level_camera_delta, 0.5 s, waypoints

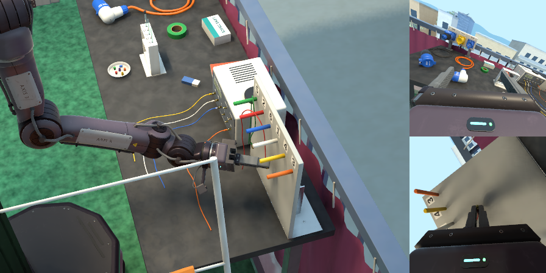R 124 1202 967, 98 3 -18, 5 88 47, 5. L -507 1189 1661, 94 7 32, 33 -29 -90, 110. Base. Camera 2186, -1 75 66, 100 2 0

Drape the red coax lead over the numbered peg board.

R484565549516503499495 L500500501 B500500500
